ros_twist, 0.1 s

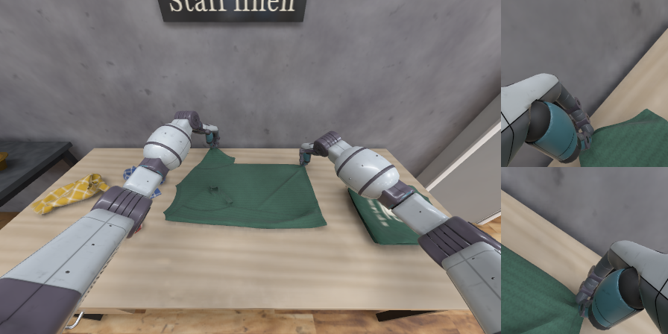R 880 -291 841, 4 0 -100, 100 1 4, 0, tips 21 55 150, 30 67 154, 7 65 152. L 990 214 880, 4 -1 -100, -92 38 -4, 0, tips 22 -56 150, 31 -68 153, 6 -66 152. Base. Head 0 43. Camera 197 0 1451, 73 0 -68, 0 -100 0

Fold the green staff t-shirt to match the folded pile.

right_twist: {linear: {x: -0.014, y: -0.004, z: 0.018}, angular: {x: 0.00, y: -0.05, z: 0.01}}
right_gripper: {position: 0.000}
right_thumb: {thumb_x: -0.009, thumb_y: -0.090, thumb_z: 0.041}
right_index: {index_x: 0.002, index_y: 0.059, index_z: 0.031}
right_middle: {middle_x: -0.006, middle_y: 0.005, middle_z: 0.014}
left_twist: {linear: {x: -0.029, y: 0.000, z: 0.049}, angular: {x: -0.02, y: -0.07, z: 0.05}}
left_gripper: {position: 0.000}
left_thumb: {thumb_x: 0.000, thumb_y: 0.000, thumb_z: 0.000}
left_index: {index_x: 0.000, index_y: 0.000, index_z: 0.000}
left_middle: {middle_x: 0.000, middle_y: 0.000, middle_z: 0.000}
cmd_vel: {linear: {x: 0.000, y: 0.000}, angular: {z: 0.00}}
head: {pan: 0.00, tilt: 0.00}
